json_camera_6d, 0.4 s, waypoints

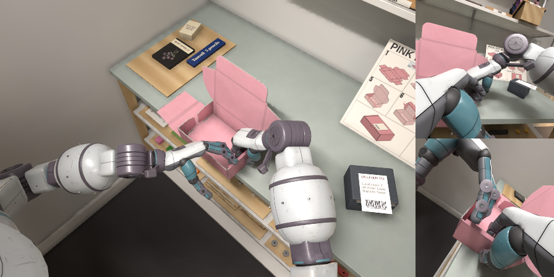R 125 66 1094, 9 55 83, -71 -55 44, 3, tips 22 51 152, 30 75 154, 6 75 154. L 34 108 998, 72 62 30, -59 78 -20, 101, tips 21 4 153, 30 -118 155, 6 -118 154. Base. Camera 1780, -7 -56 -82
{"right": {"position": [0.125, 0.066, 1.094], "rotation": [-0.695, 0.635, -0.337, -0.712, -0.547, 0.440], "gripper": 0.003, "thumb": [0.022, 0.051, 0.152], "index": [0.030, 0.075, 0.154], "middle": [0.006, 0.075, 0.154]}, "left": {"position": [0.034, 0.108, 0.998], "rotation": [0.359, 0.033, -0.933, -0.588, 0.784, -0.199], "gripper": 0.101, "thumb": [0.021, 0.004, 0.153], "index": [0.030, -0.118, 0.155], "middle": [0.006, -0.118, 0.154]}, "base": [0.000, 0.000, 0.000]}

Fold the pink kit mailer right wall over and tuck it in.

{"right": {"position": [0.126, 0.070, 1.101], "rotation": [-0.695, 0.635, -0.337, -0.712, -0.546, 0.441], "gripper": 0.000, "thumb": [0.022, 0.061, 0.149], "index": [0.029, 0.068, 0.152], "middle": [0.006, 0.073, 0.153]}, "left": {"position": [0.033, 0.104, 1.003], "rotation": [0.342, 0.049, -0.939, -0.598, 0.782, -0.177], "gripper": 0.100, "thumb": [0.021, 0.002, 0.153], "index": [0.030, -0.118, 0.155], "middle": [0.005, -0.118, 0.154]}, "base": [0.000, 0.000, 0.000]}
